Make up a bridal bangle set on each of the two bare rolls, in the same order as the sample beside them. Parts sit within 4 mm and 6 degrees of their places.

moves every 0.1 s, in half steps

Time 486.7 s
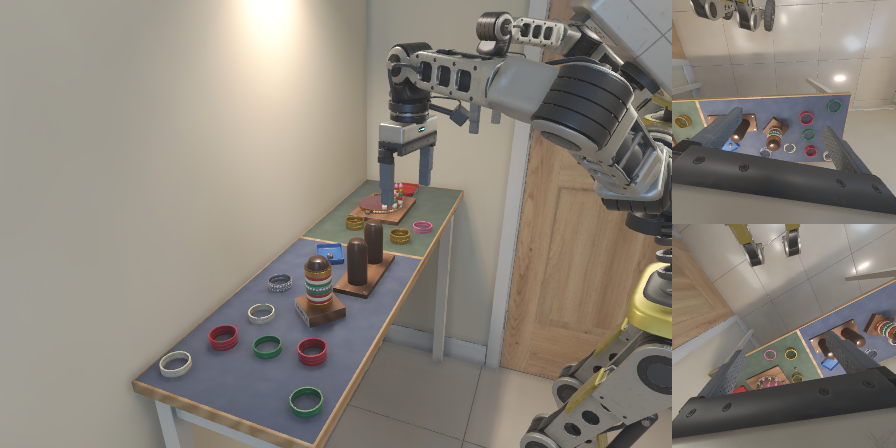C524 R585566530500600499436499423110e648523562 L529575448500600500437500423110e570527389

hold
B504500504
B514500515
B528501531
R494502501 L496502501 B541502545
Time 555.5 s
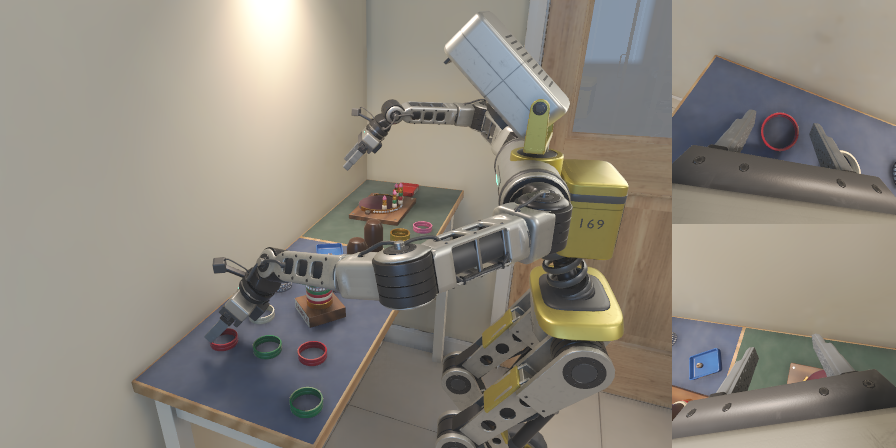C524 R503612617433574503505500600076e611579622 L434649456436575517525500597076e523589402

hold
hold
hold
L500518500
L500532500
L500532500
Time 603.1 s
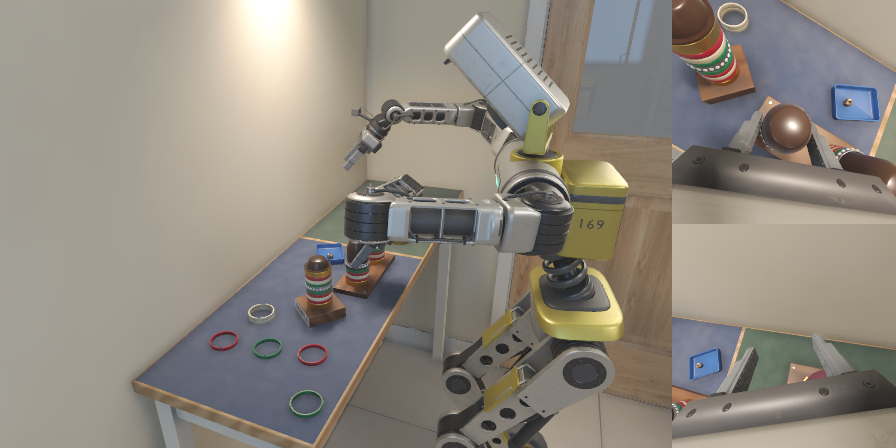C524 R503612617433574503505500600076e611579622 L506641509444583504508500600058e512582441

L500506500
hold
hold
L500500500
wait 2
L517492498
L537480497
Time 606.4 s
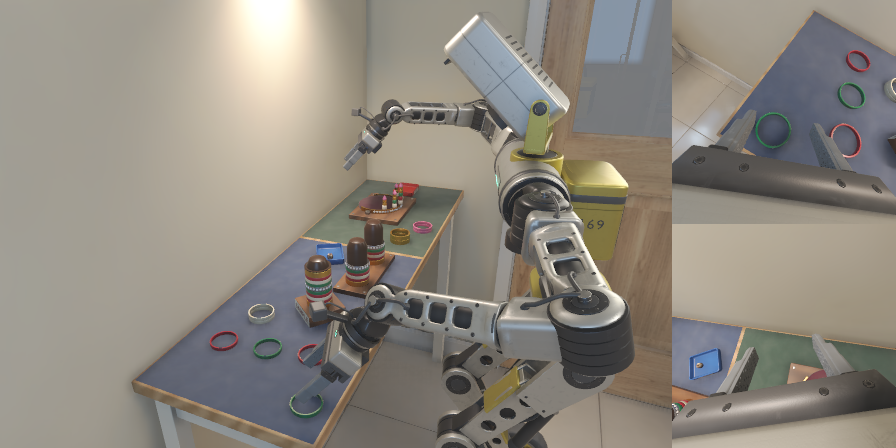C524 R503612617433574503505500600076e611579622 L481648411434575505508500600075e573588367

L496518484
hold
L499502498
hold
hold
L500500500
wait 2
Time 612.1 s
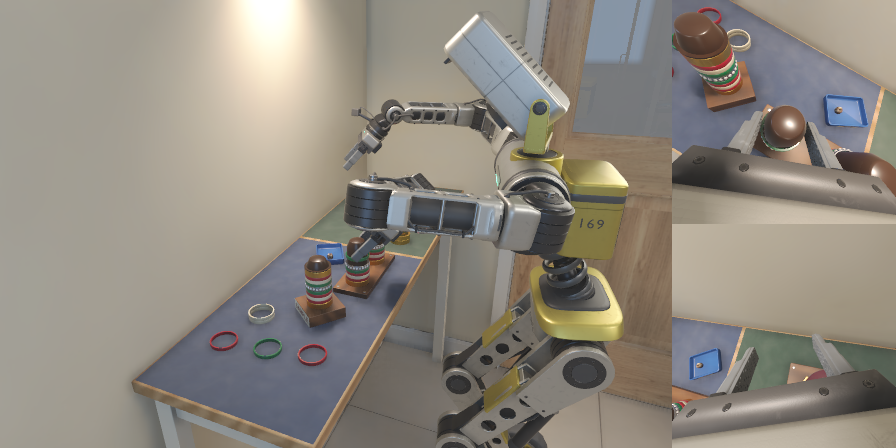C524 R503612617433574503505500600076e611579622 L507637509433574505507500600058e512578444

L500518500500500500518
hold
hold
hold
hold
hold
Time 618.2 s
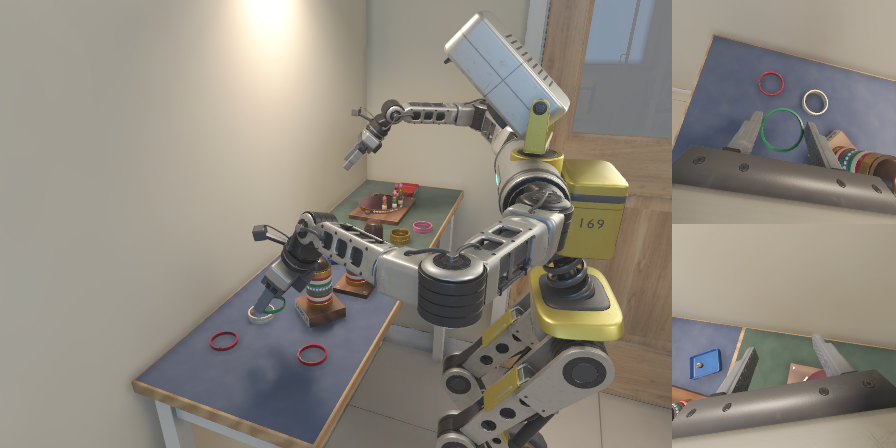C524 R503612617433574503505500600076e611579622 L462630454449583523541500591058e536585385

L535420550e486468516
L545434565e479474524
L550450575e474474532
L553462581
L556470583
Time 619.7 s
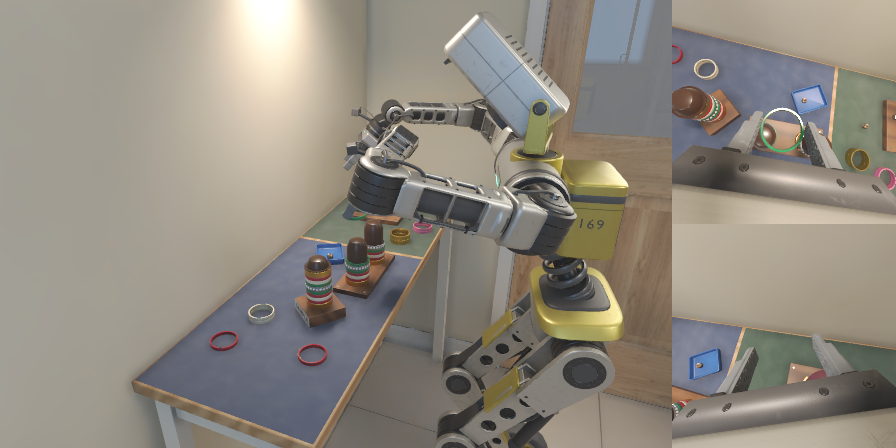C524 R503612617433574503505500600076e611579622 L505612518449583523541500591058e515566436

L555520577
L546526568
L536530553502500499500e508504563
L526528538
L517520525
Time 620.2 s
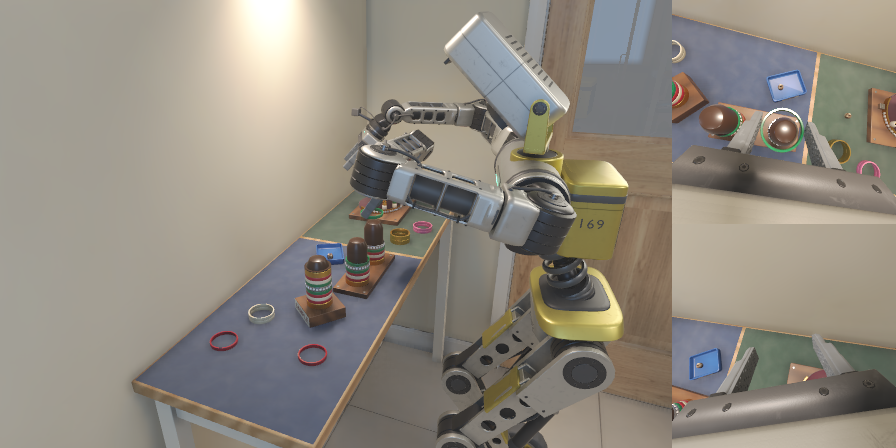C524 R503612617433574503505500600076e611579622 L517620535449583523541500591058e516567456

L509514513
L503508505
hold
hold
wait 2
L500520500
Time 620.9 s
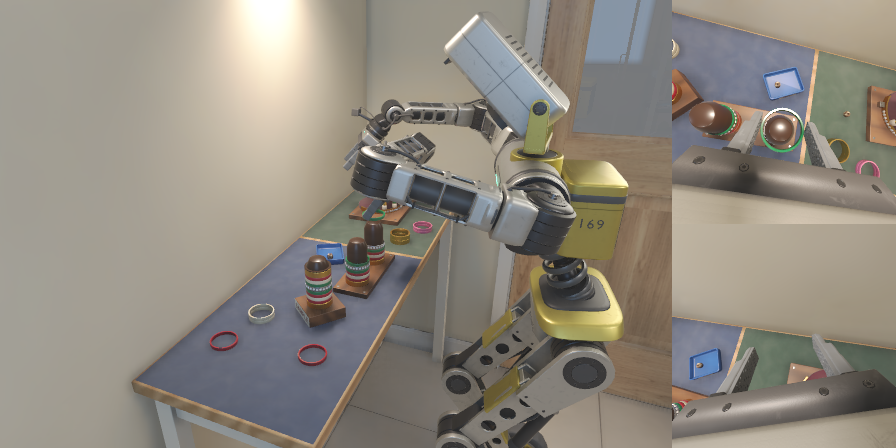C524 R503612617433574503505500600076e611579622 L518621537449583523541500591058e517568458

L500540500
L500554500
L500556500
L502554499
L500548500
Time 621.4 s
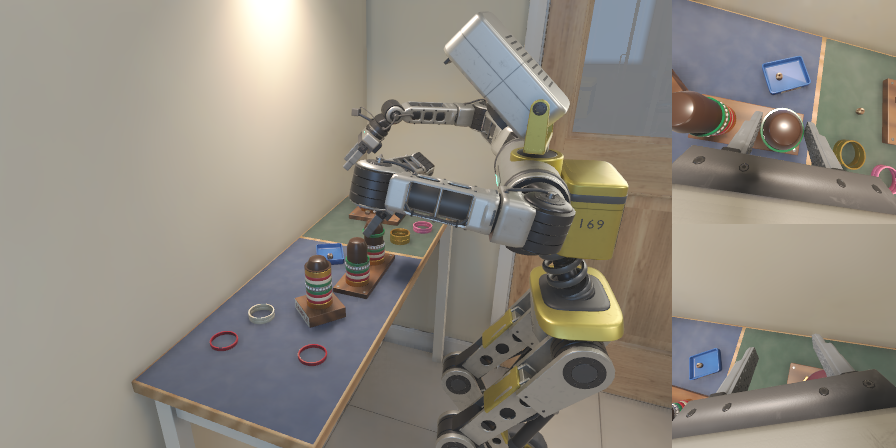C524 R503612617433574503505500600076e611579622 L518634537449583523542500591058e516575460

L500532500
L500518500500500500517
hold
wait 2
L500500500
hold
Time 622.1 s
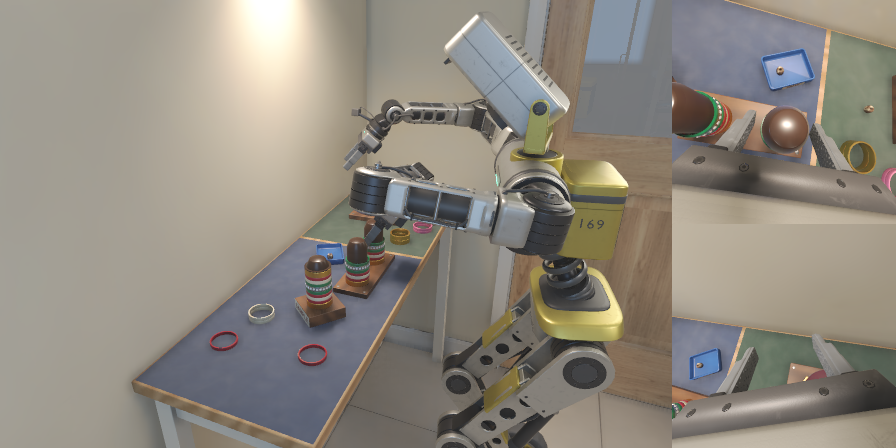C524 R503612617433574503505500600076e611579622 L518639537449583524542500591075e515577461

hold
L514490493
L530480484
L546464472
L554452461
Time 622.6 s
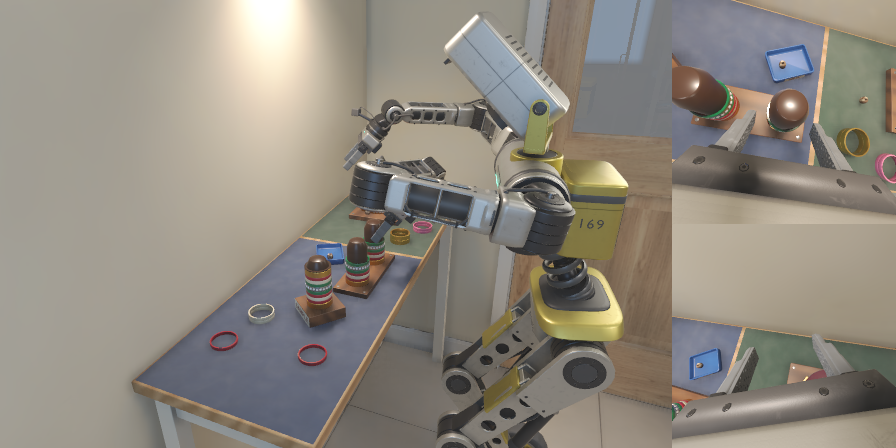C524 R503612617433574503505500600076e611579622 L526634532449583524542500591075e516575460

L542448454
L518452452497498499500
L484462452498498496500
L455470456497498495500
L425480460496496493500
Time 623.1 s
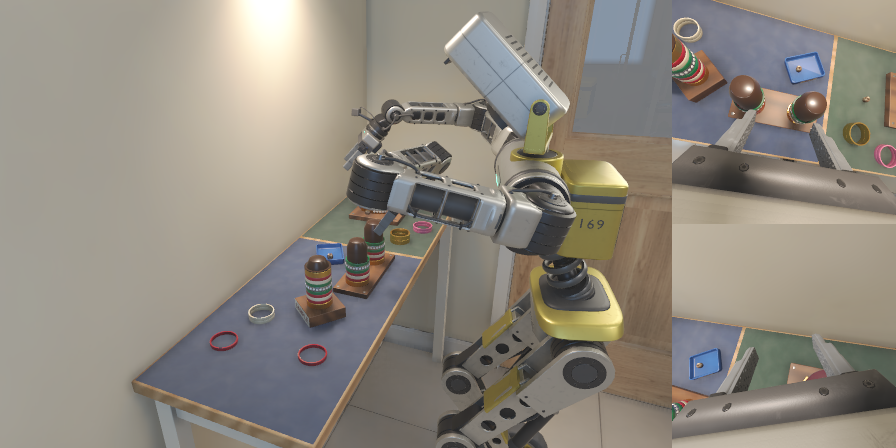C524 R503612617433574503505500600076e611579622 L523623520451584522540500592075e515568448

L408488466496496493500
L400496468495494491500
L399498469495494491500
L399500466497494490500
L402504463497494490500
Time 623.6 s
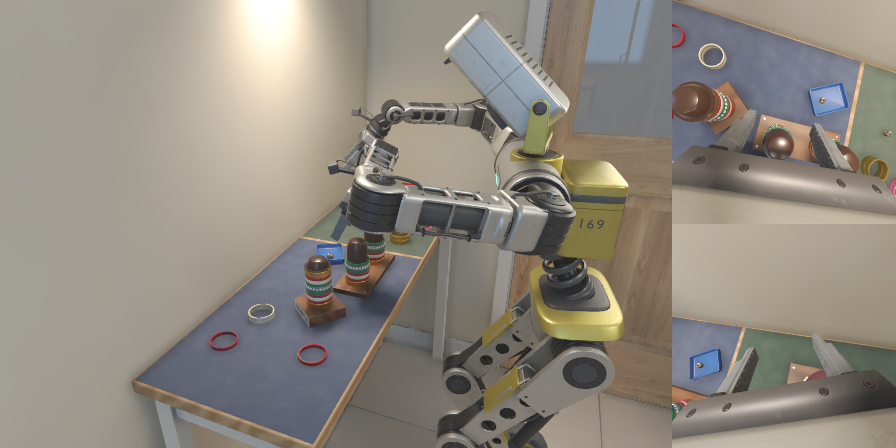C524 R503612617433574503505500600076e611579622 L496622511458589516535500594075e514572431

L403506460495494491500e503506471
L406508456495494491500
L409510450497494490500
L414516443496494488500
L419524438497494490500
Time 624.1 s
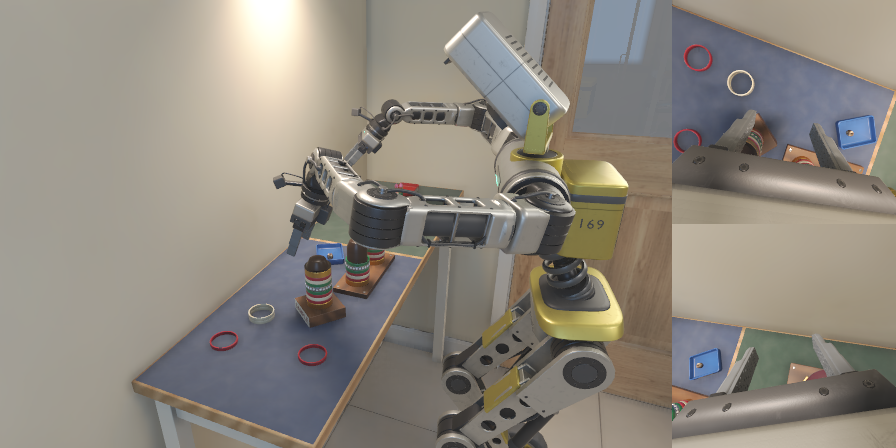C524 R503612617433574503505500600076e611579622 L471625497467594511530500595075e515575424

L425532437495494491500
L430546439496494493500
L437556443498496492500
L448566452498496492500
L459566465e496524506
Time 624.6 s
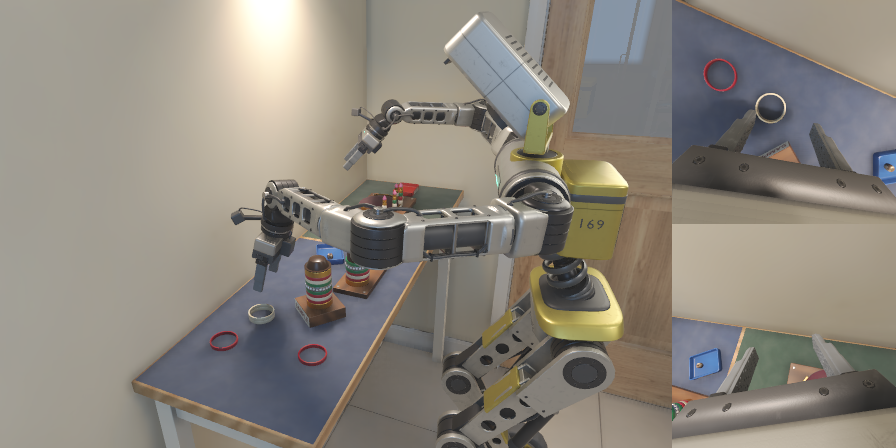C524 R503612617433574503505500600076e611579622 L455640482474596507526500597075e514583422

L472560476499498498500e496522506
L479548481
L487534489
L493522495
L497508499
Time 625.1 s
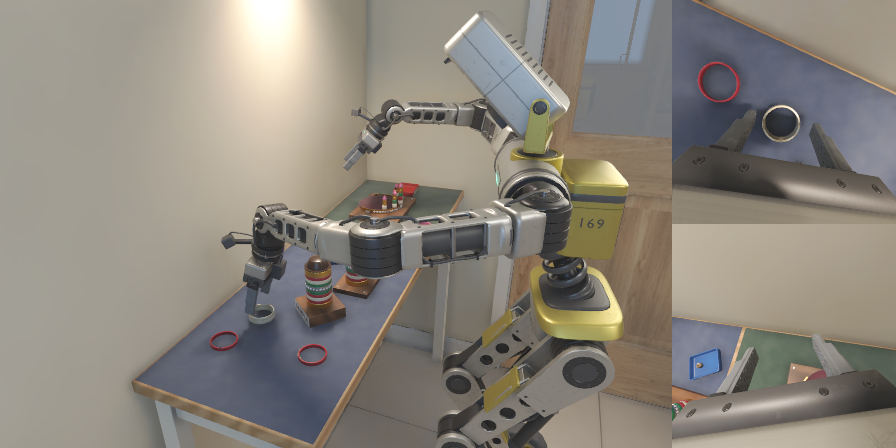C524 R503612617433574503505500600076e611579622 L450650478475597507525500597075e514588423

hold
hold
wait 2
L500518500
L502532499499500498500
L502532499
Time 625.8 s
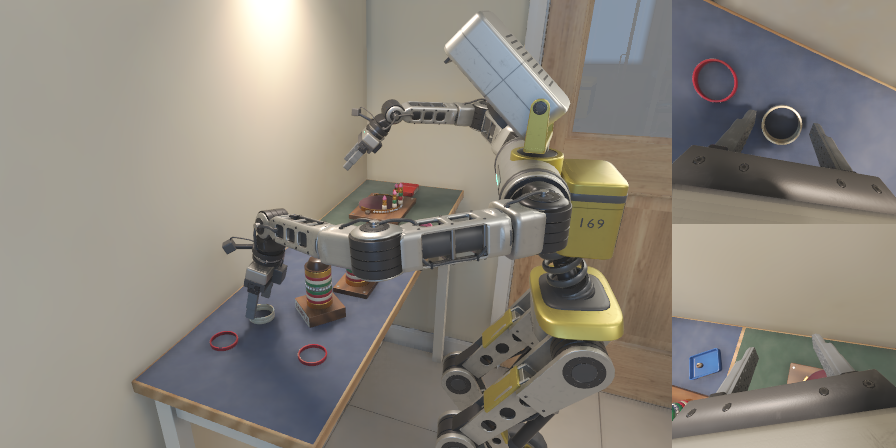C524 R503612617433574503505500600076e611579622 L451653478475597507525500597075e514590423

L500518500
hold
hold
L500500500500500500480
hold
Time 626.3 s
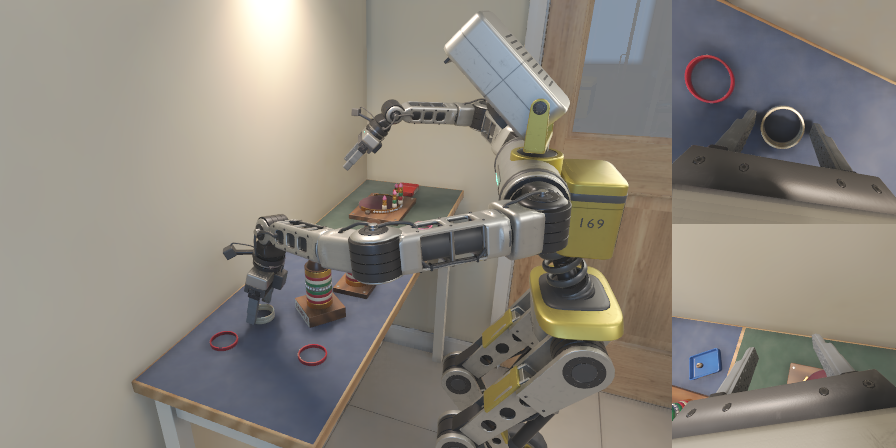C524 R503612617433574503505500600076e611579622 L451656478475597506525500597070e514591424

hold
hold
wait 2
L502482504
L507462510
L519438528
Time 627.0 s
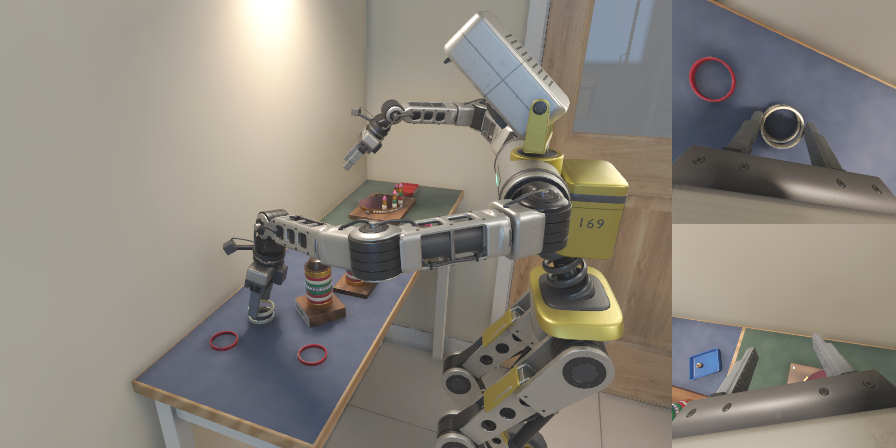C524 R503612617433574503505500600076e611579622 L451652479475597507525500597058e514590423

L534426545
L548426558e498454517
L557436563e498458521
L565446565
L574454565
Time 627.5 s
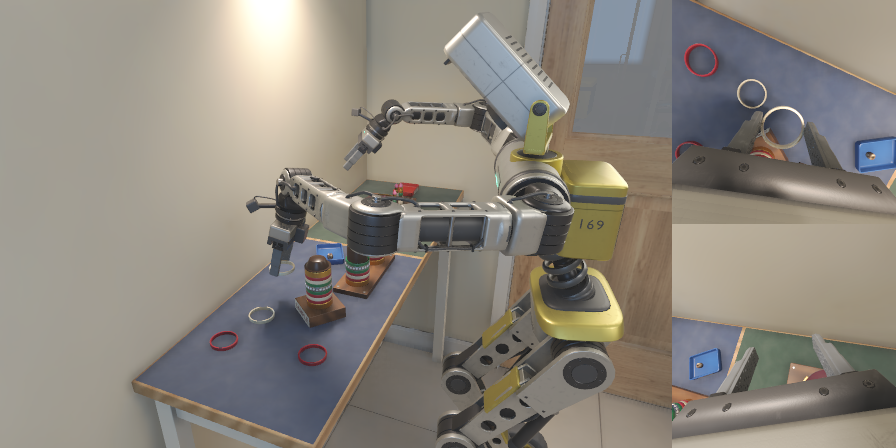C524 R503612617433574503505500600076e611579622 L465634494475597507525500597058e513580428

L581460557
L586458548
L590456539
L593458533e505466513
L591466528
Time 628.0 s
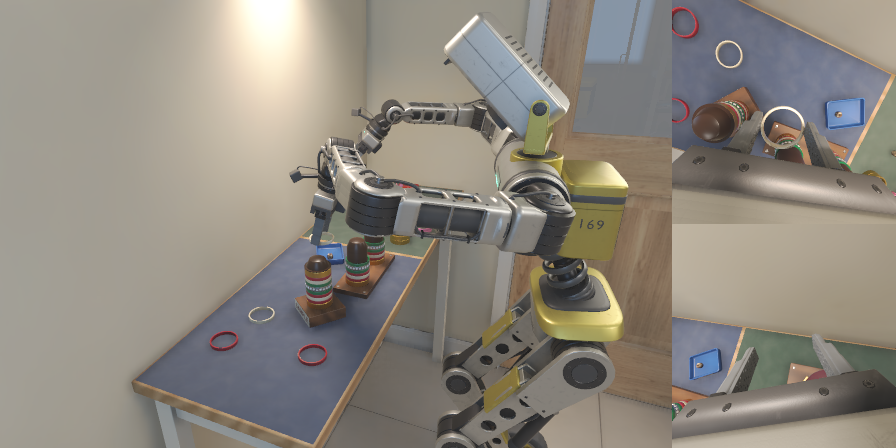C524 R503612617433574503505500600076e611579622 L488622507475597507525500597058e514572432

L585478521
L572494513
L556506505
L536512500
L519512497
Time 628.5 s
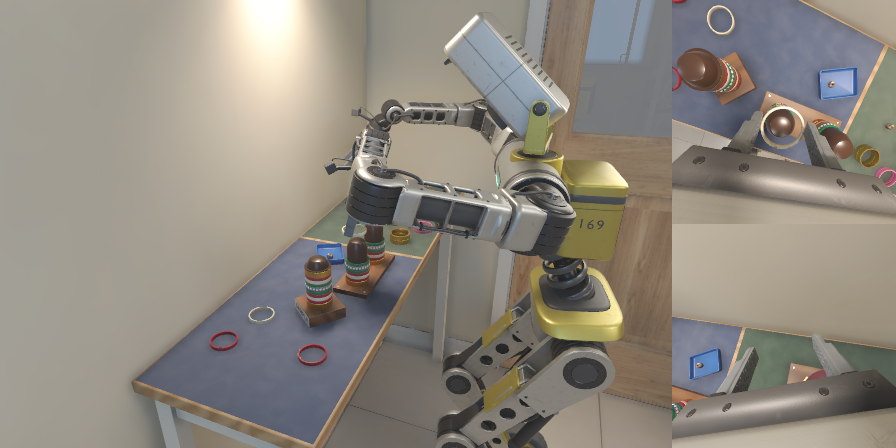C524 R503612617433574503505500600076e611579622 L506621510475597507525500597058e514570434

L507508496
hold
hold
hold
hold
L500520500
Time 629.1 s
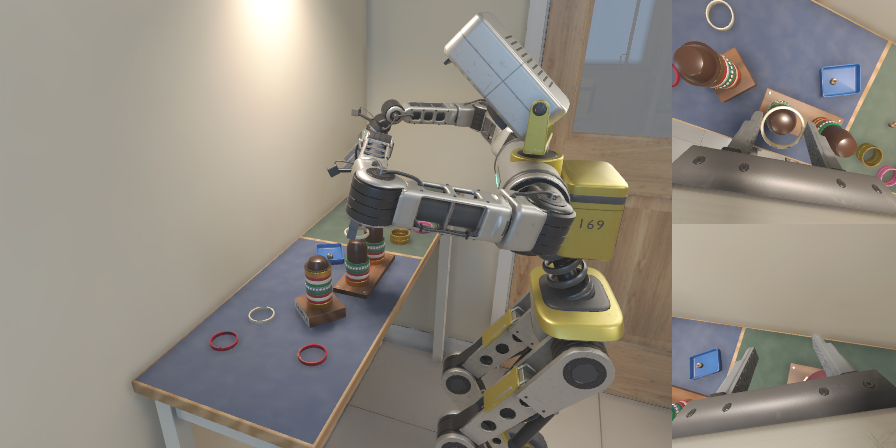C524 R503612617433574503505500600076e611579622 L507622510475597507525500597058e514570434

L500540500
L500550500
L500550500
L501546502e497514504
L500540500e498512505
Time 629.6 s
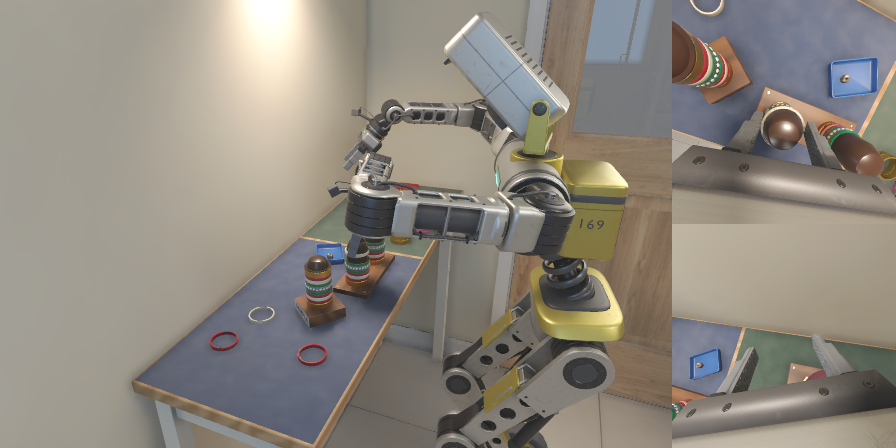C524 R503612617433574503505500600076e611579622 L507634510475597506525500597058e513576435

L500528500
L500516500500500500517
L500506500
hold
hold
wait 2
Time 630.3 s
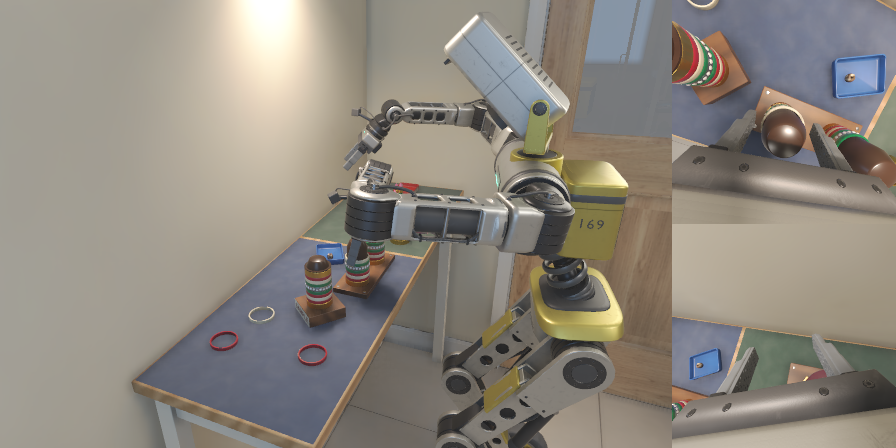C524 R503612617433574503505500600076e611579622 L507638510475597506525500597075e513578435

L504482500
L510460497
L512430494
L511408490
L501406488
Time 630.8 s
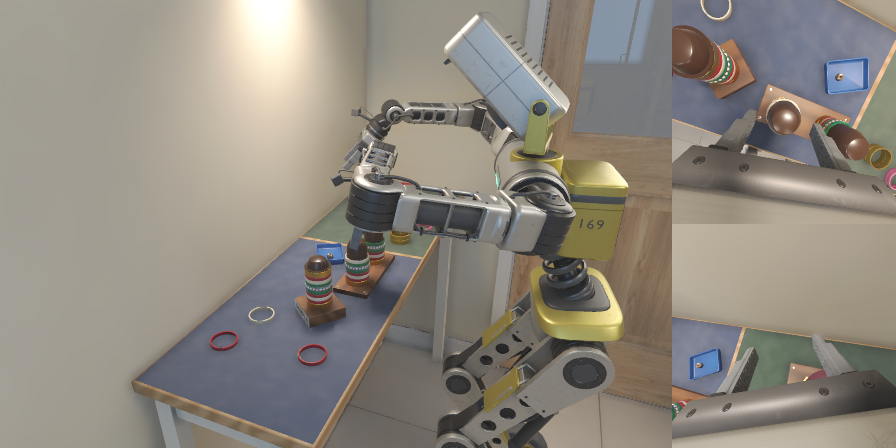C524 R503612617433574503505500600076e611579622 L509624508475597507525500597075e514571433

L488418486
L468440485
L449460484e507484483
L425486480e502498483
L404504480e498512487
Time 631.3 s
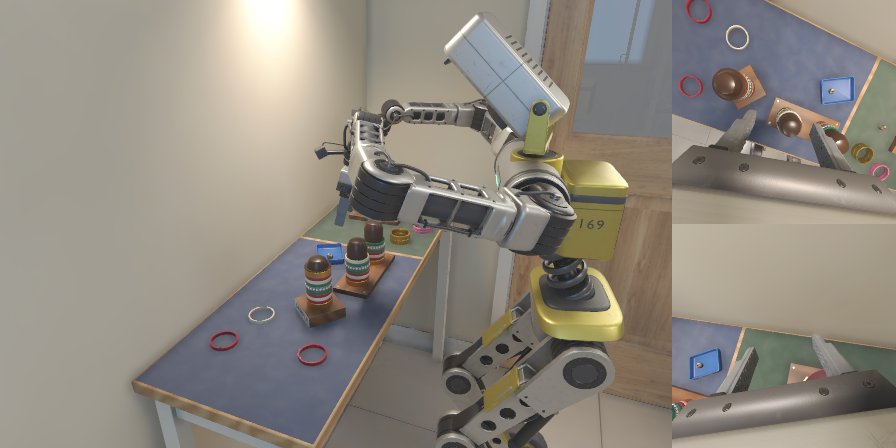C524 R503612617433574503505500600076e611579622 L498610504475597506525500597075e516566429

L394522478e495522494
L397532479
L402540476
L407550472
L415560465
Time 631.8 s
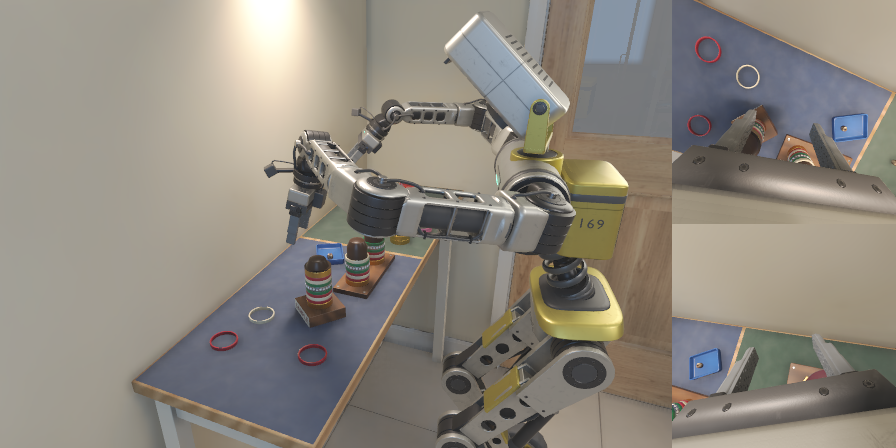C524 R503612617433574503505500600076e611579622 L471619497476597506525500597075e514573429

L427568459
L445578450
L460584444e502538470
L466582448e505536470
L469576457e502534483
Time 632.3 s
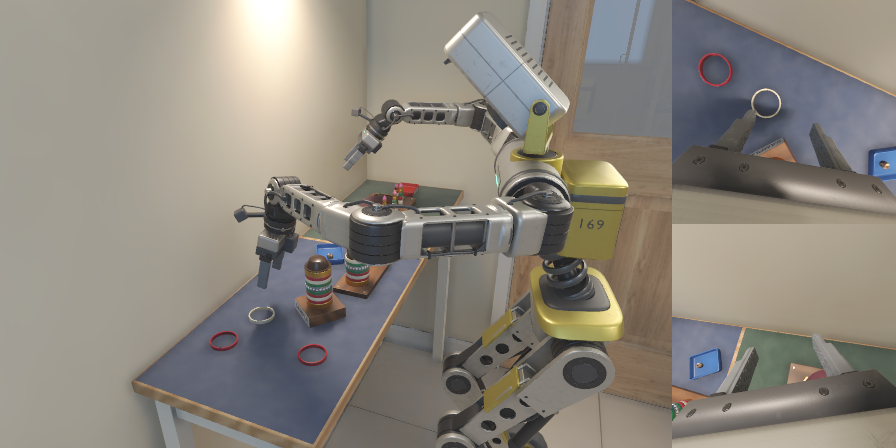C524 R503612617433574503505500600076e611579622 L457640484476597506525500597075e514584423

L473564469e502530495
L475550477e500520500
L481532485e501514502
L487518493
hold
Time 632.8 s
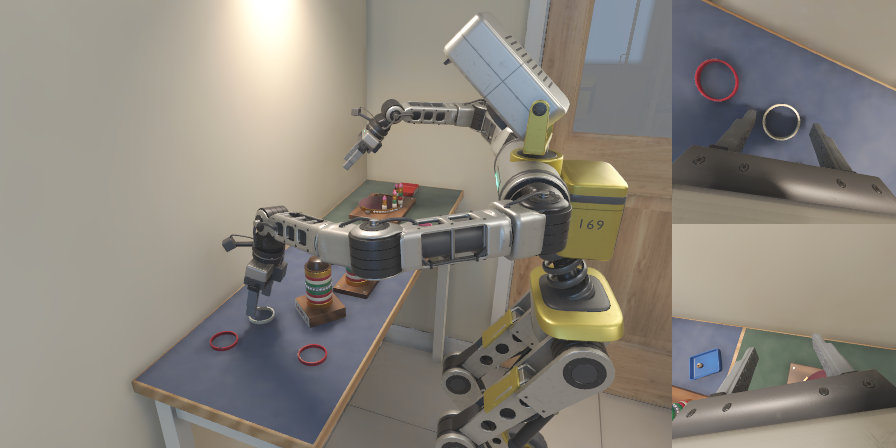C524 R503612617433574503505500600076e611579622 L451651478475597506525500597075e514589423

L500504500
hold
hold
hold
L500516500
L500532500
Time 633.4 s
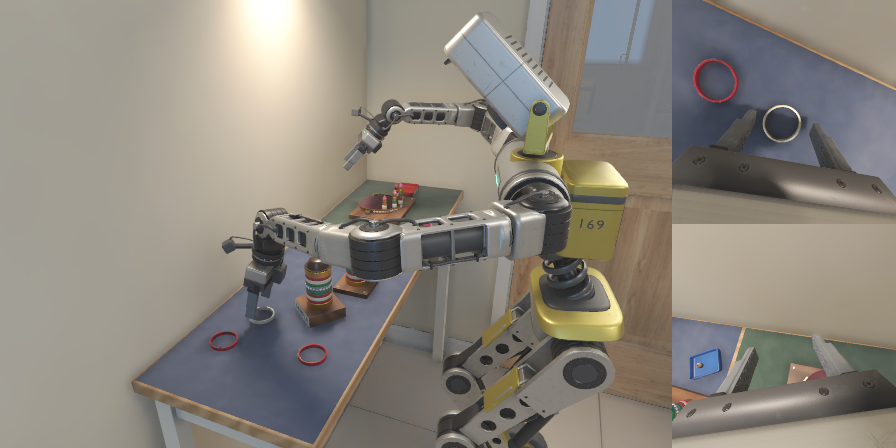C524 R503612617433574503505500600076e611579622 L451652478475597506525500597075e514590423

L500530500
L500518500
L500508500501500502500
hold
L500500500
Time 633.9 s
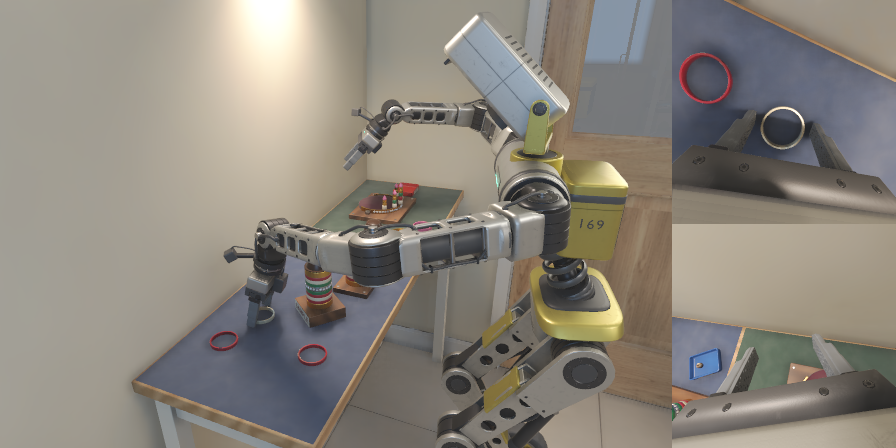C524 R503612617433574503505500600076e611579622 L451658478475597507525500597075e514593423

L500500500500498500480
hold
hold
hold
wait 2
L502484508
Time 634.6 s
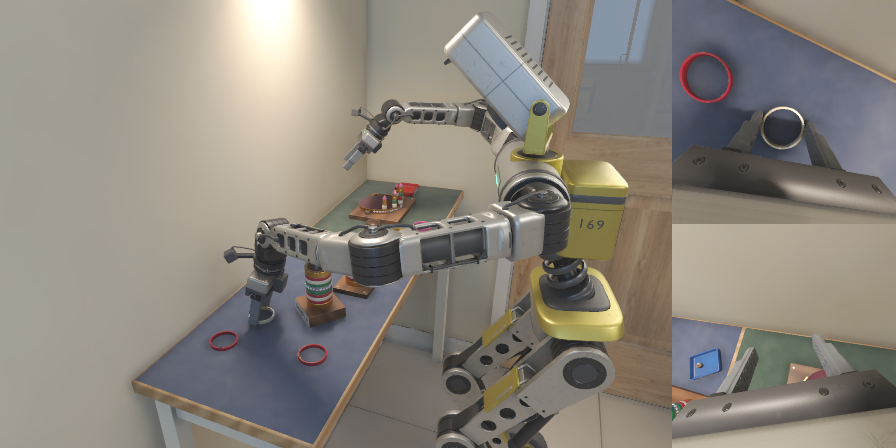C524 R503612617433574503505500600076e611579622 L451658478475597506524500597058e514593424

L505466518
L512450545
L522444570
L533444582
Re500500500 L543452584e493470548
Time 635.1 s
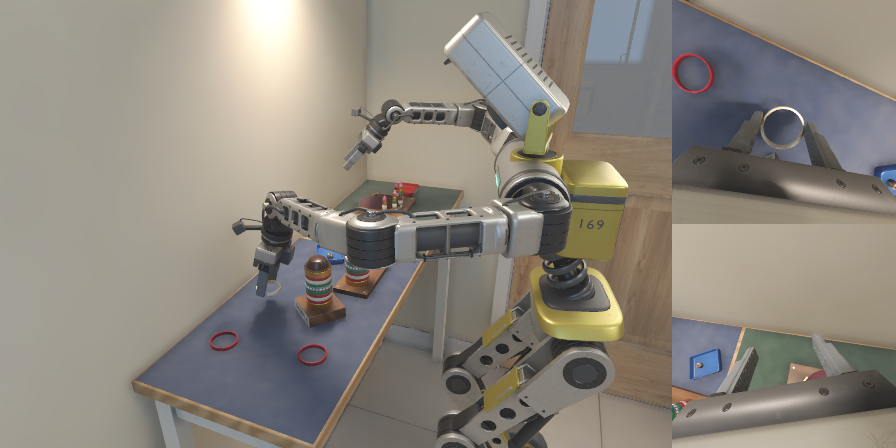C524 R503612617433574503505500600076e611579622 L455645492475597506524500597058e512587431

L553458581e496470545
L564462577e498476539
L572464571e499480534
L577464566500502500500e501478533
L582466559e502476535
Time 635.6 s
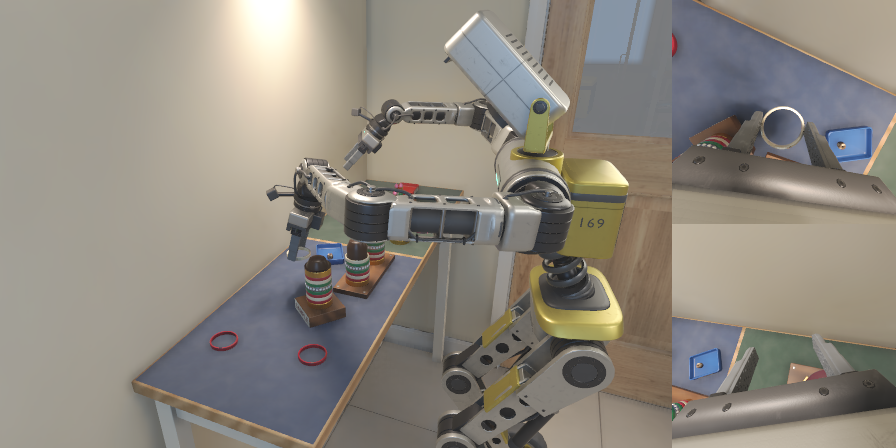C524 R503613617433574503505500600076e611579622 L473635512474596506525500597058e512580441

L585466555e504476534
L587464552e505476536
L588462549e507476535
L589462546e508476538
L590464544e511474544
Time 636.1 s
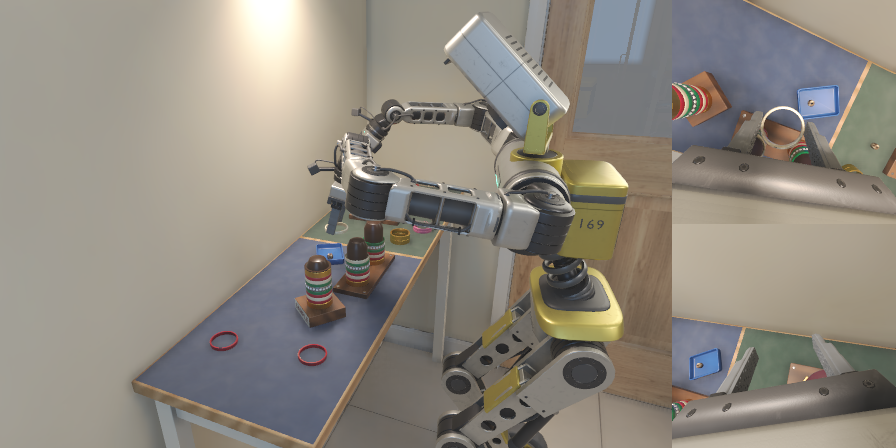C524 R503612617433574503505500600076e611579622 L497625526474596507525500597058e514574451

L585470539e512476541
L579476536e513480538
L565490530
L550502524
L532510515
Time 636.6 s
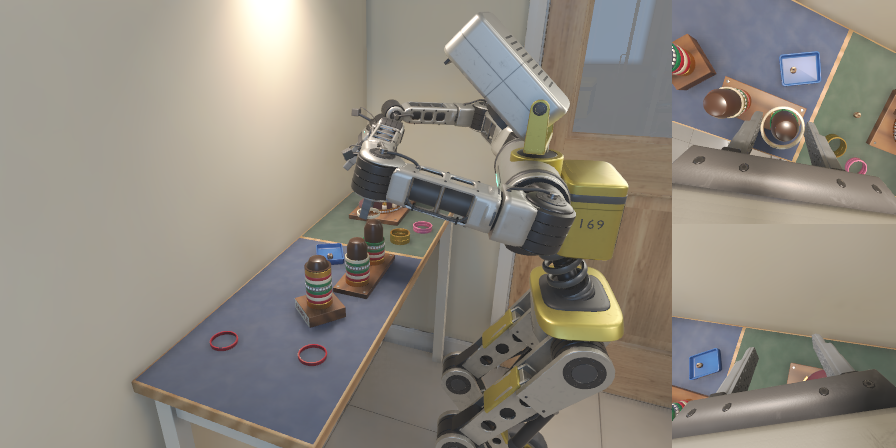C524 R503612617433574503505500600076e611579622 L516620535474596506525500597058e517569461

L517512507
L506508504
L501504502
hold
hold
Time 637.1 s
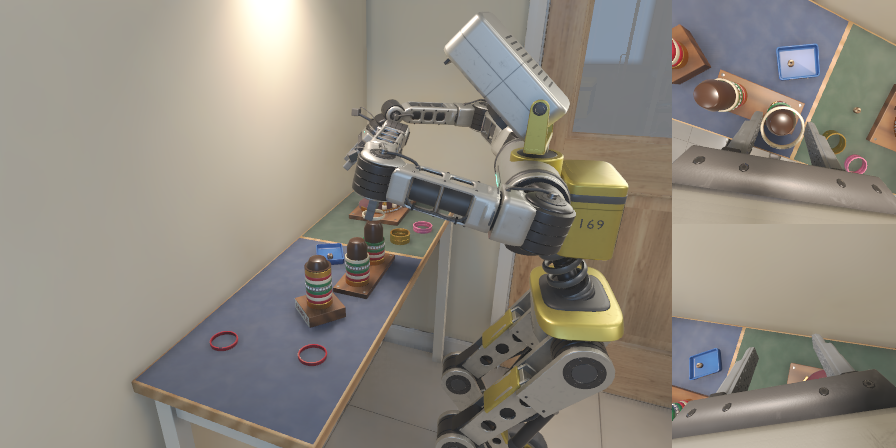C524 R503612617433574503505500600076e611579622 L518622536474596507525500597058e517570462

hold
L500518500
L500538500
L500550500
L500550500
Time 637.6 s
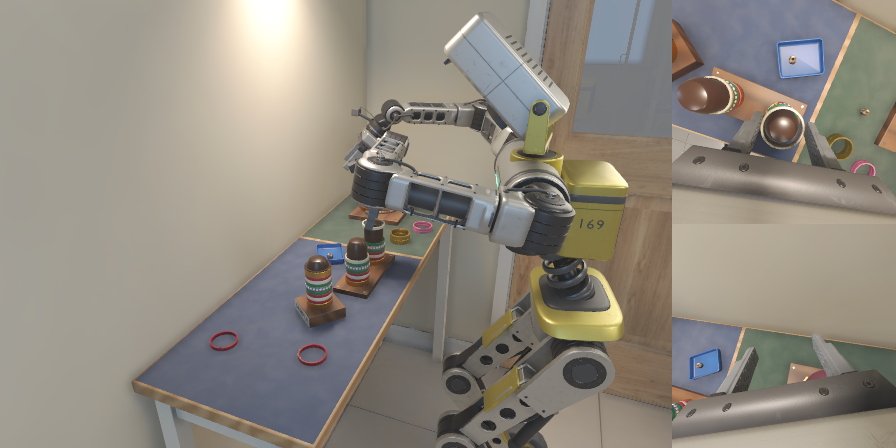C524 R503612617433574503505500600076e611579622 L518630536474596506525500597058e516574462

L500546500
L500540500
L500528500
L500516500500500500518
L500506500
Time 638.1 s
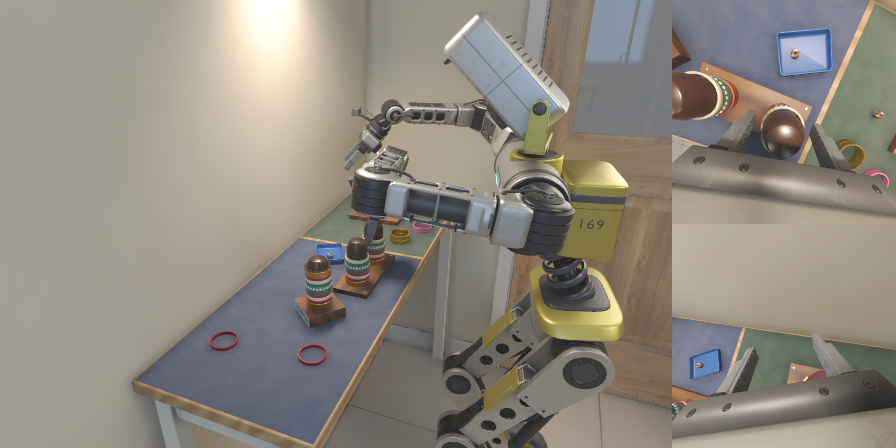C524 R503612617433574503505500600076e611579622 L518638536474596507525500597075e516579463

hold
hold
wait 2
L505482497
L509460495e503472496
L512430494e505456493
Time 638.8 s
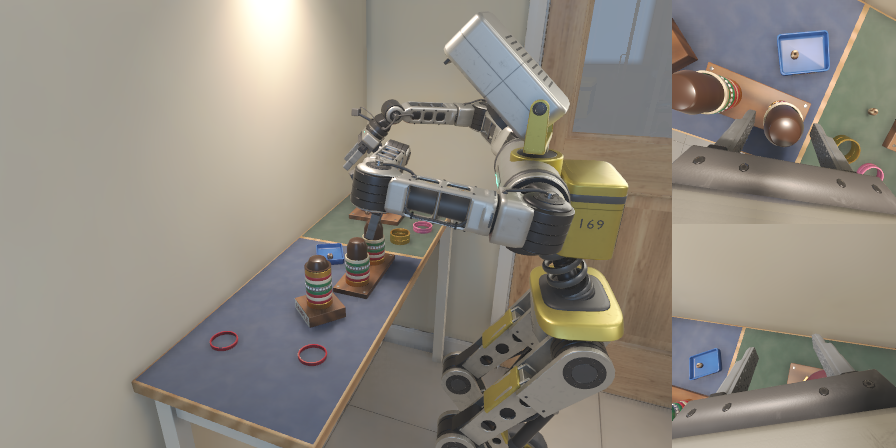C524 R503612617433574503505500600076e611579622 L519634536474596507525500597076e516576462

L512410489501500502500e507452492
L503408485500500504500e507450483
L492418480501500506500
L476436470501500506500
L460454458501500506500
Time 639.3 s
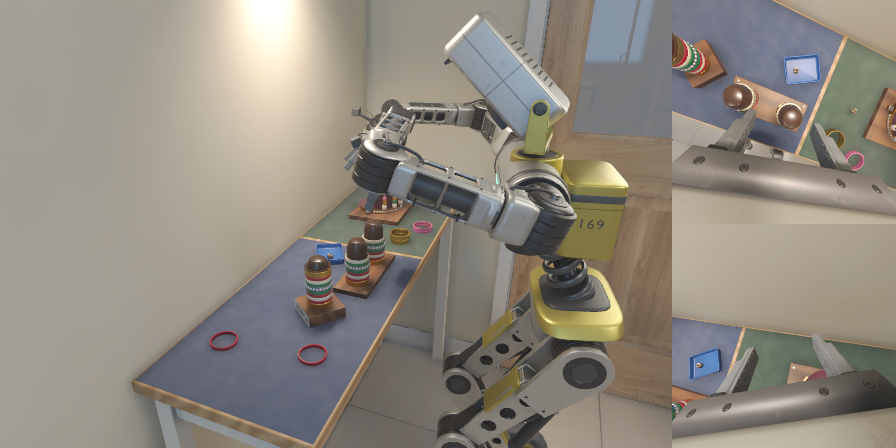C524 R503612617433574503505500600076e611579622 L517611530470595508525500597076e517564457

L445474441501500506500
L432488429502500508500
L427498423503500510500
L426506421504500512500
L428512422504500512500e503514413
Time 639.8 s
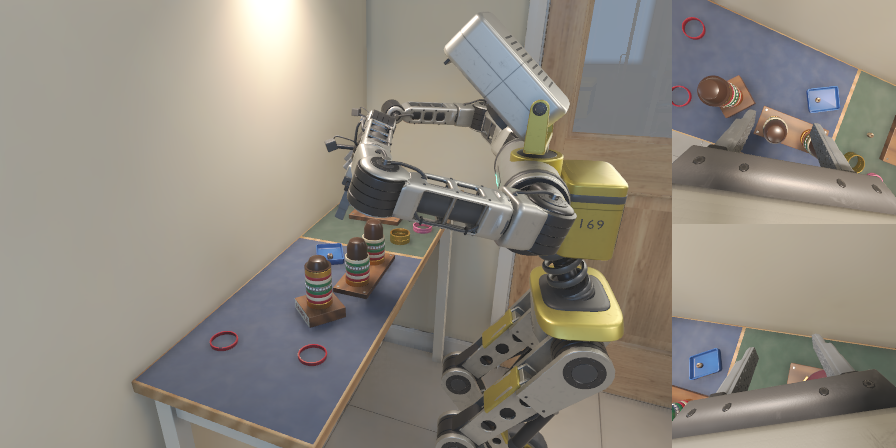C524 R503612617433574503505500600076e611579622 L501609512463592510525500597076e515566435

L428518422502498513500e508516415
L428520422502498513500e511522420
L429524424502500513500e514528423
L430528426504500512500e519526427
L431532427504500512500e521532431
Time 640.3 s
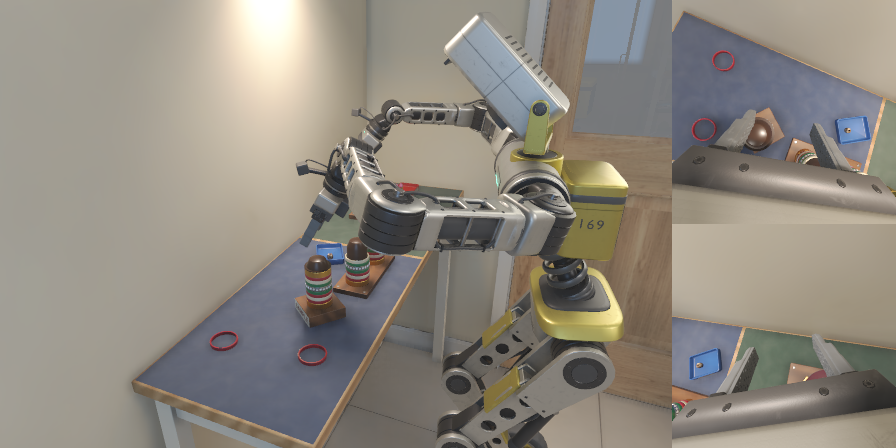C524 R503612617433574503505500600076e611579622 L480616489452587513525500597076e519572413

L431534427504500512500e523530436
L433540427502500513500
L434542428502500513500
L435544430503500510500
L433548431503500510500
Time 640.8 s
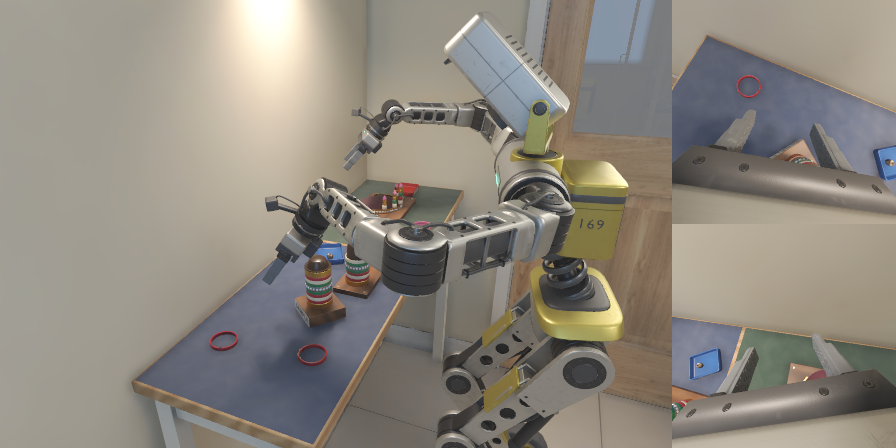C524 R503612617433574503505500600076e611579622 L461627470443581515525500597076e525581398

L433552435504498512500
L430556444503498510500
L430558451503500510500
L429558462502500508500
L435556475501500506500
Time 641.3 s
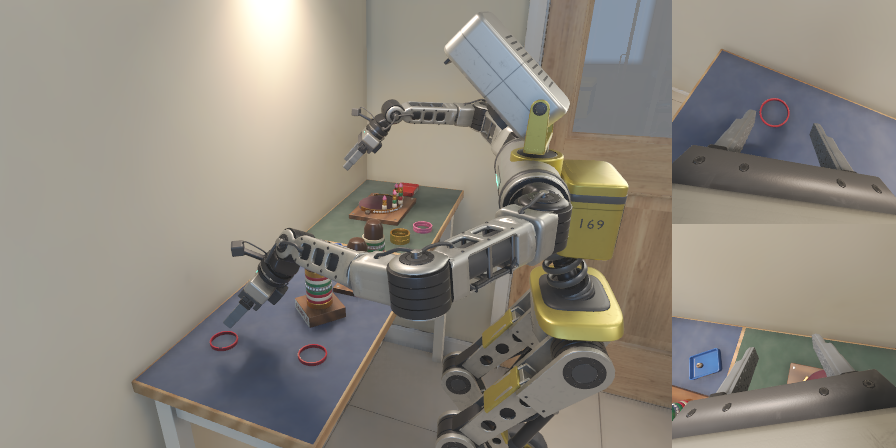C524 R503612617433574503505500600076e611579622 L444641457437576516525500597076e527589395

L445550490501500506500
L459540499
L472526503
L484516504
L492508502
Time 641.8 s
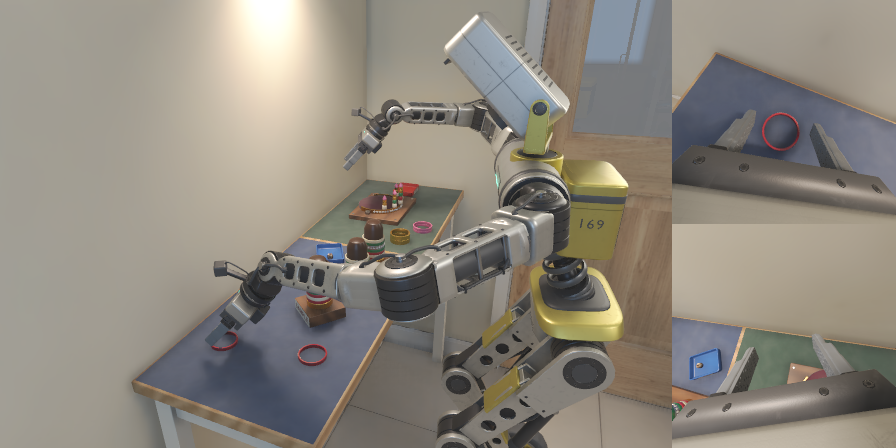C524 R503612617433574503505500600076e611579622 L434651455435574517525500597076e523593401

hold
hold
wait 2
L500516500
L500532500
L501532502
